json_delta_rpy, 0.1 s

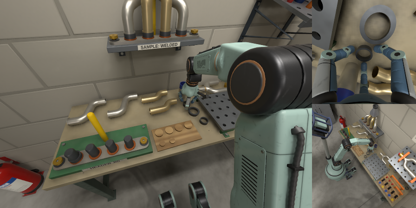R 536 -115 780, 7 -6 -100, 0 100 -6, 53, tips 0 -34 147, 30 18 147, -30 17 147. Base. Head -14 45. Camera 103 190 1259, 69 -18 -70, -25 -97 0

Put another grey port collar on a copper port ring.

{"arm": {"position": {"x": 0.0, "y": 0.2, "z": -0.7}}}
